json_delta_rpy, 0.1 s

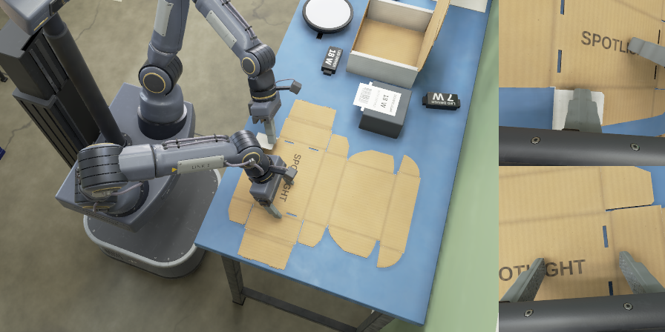R 545 -67 18, 43 0 -90, 1 -100 0, 90. L 461 82 30, 34 -45 -83, 0 -88 48, 0. Base. Camera 676 -559 1197, -19 41 -89, 93 36 -3

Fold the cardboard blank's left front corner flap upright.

{"left": {"position": {"x": 13.9, "y": 9.8, "z": 7.2}, "rotation": {"roll": 2.3, "pitch": 0.3, "yaw": 0.0}}}
